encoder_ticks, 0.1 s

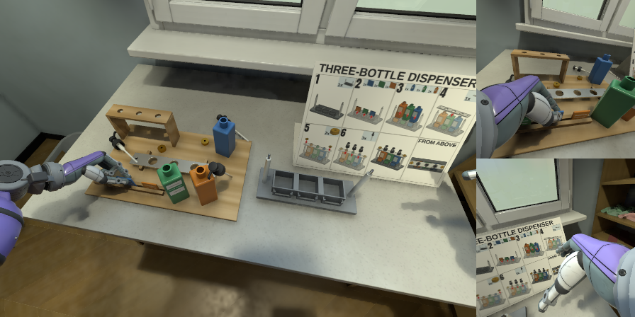R joints 70 112 -76 124 -149 18 -59, 411 -436 243, 44 45 -78, 71 -70 0, 96, tips 15 -12 123, 21 106 124, 4 106 125, -13 107 122. L joints 17 42 9 86 91 -59 -13, 436 326 57, -4 -66 -75, -100 5 1, 0, tips 15 -40 124, 16 -54 125, 6 -44 66, -10 -41 58. Torso joints 457. Base. Head 3 54. Camera 147 4 574, 58 3 -81, 5 -100 0
2845,3322,1184,3458,354,2250,1381,96,15,-12,123,21,106,124,4,106,125,-13,107,122,2237,2526,2148,3022,3084,1373,1900,0,15,-40,124,16,-54,125,6,-44,66,-10,-41,58,457,0,0,2048,2081,2666

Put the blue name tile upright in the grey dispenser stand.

2845,3323,1184,3458,354,2250,1381,96,15,-12,123,21,106,124,4,106,125,-13,107,122,2216,2541,2160,3077,3077,1374,1948,0,17,-54,119,19,-41,120,6,-44,64,-10,-42,57,457,0,0,2048,2080,2665
